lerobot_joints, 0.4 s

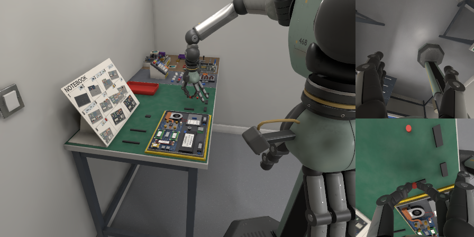R joints 63 89 -94 97 -58 -4 -47, 345 -574 74, 0 0 -100, -80 60 0, 7, tips 0 -14 145, 23 92 138, 0 11 147, -23 86 142. L joints 150 65 -138 128 -84 22 -126, 397 360 360, 0 1 -100, 1 -100 -1, 126, tips 0 76 145, 23 -74 147, 0 -74 147, -23 -74 147. Torso joints 889. Base. Camera 592 545 620, -13 -84 -52, -99 15 0
{"right_j1.pos": 62.6, "right_j2.pos": 89.1, "right_j3.pos": -94.0, "right_j4.pos": 96.5, "right_j5.pos": -58.5, "right_j6.pos": -4.0, "right_j7.pos": -46.9, "right_grip.pos": 6, "right_thumb_x.pos": 0.0, "right_thumb_y.pos": -14.0, "right_thumb_z.pos": 144.7, "right_index_x.pos": 23.0, "right_index_y.pos": 91.8, "right_index_z.pos": 138.1, "right_middle_x.pos": 0.0, "right_middle_y.pos": 10.9, "right_middle_z.pos": 146.5, "right_ring_x.pos": -23.0, "right_ring_y.pos": 86.3, "right_ring_z.pos": 141.7, "left_j1.pos": 150.1, "left_j2.pos": 65.2, "left_j3.pos": -138.5, "left_j4.pos": 127.8, "left_j5.pos": -83.7, "left_j6.pos": 22.0, "left_j7.pos": -125.8, "left_grip.pos": 100, "left_thumb_x.pos": 0.0, "left_thumb_y.pos": 75.7, "left_thumb_z.pos": 144.9, "left_index_x.pos": 23.0, "left_index_y.pos": -74.0, "left_index_z.pos": 146.6, "left_middle_x.pos": 0.0, "left_middle_y.pos": -74.0, "left_middle_z.pos": 146.6, "left_ring_x.pos": -23.0, "left_ring_y.pos": -74.0, "left_ring_z.pos": 146.6, "t1.pos": 888.9, "forward.pos": 0.0, "left.pos": 0.0, "turn_left.pos": 0.0}

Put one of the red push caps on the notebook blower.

{"right_j1.pos": 70.7, "right_j2.pos": 79.8, "right_j3.pos": -99.4, "right_j4.pos": 101.3, "right_j5.pos": -62.6, "right_j6.pos": -8.8, "right_j7.pos": -32.8, "right_grip.pos": 0, "right_thumb_x.pos": 0.0, "right_thumb_y.pos": -8.7, "right_thumb_z.pos": 143.0, "right_index_x.pos": 23.0, "right_index_y.pos": 92.4, "right_index_z.pos": 137.9, "right_middle_x.pos": 0.0, "right_middle_y.pos": 2.7, "right_middle_z.pos": 142.8, "right_ring_x.pos": -23.0, "right_ring_y.pos": 90.9, "right_ring_z.pos": 137.7, "left_j1.pos": 150.1, "left_j2.pos": 65.3, "left_j3.pos": -138.5, "left_j4.pos": 127.9, "left_j5.pos": -83.7, "left_j6.pos": 21.9, "left_j7.pos": -125.8, "left_grip.pos": 100, "left_thumb_x.pos": 0.0, "left_thumb_y.pos": 75.7, "left_thumb_z.pos": 144.9, "left_index_x.pos": 23.0, "left_index_y.pos": -74.0, "left_index_z.pos": 146.6, "left_middle_x.pos": 0.0, "left_middle_y.pos": -74.0, "left_middle_z.pos": 146.6, "left_ring_x.pos": -23.0, "left_ring_y.pos": -74.0, "left_ring_z.pos": 146.6, "t1.pos": 889.5, "forward.pos": 0.0, "left.pos": 0.0, "turn_left.pos": 0.0}
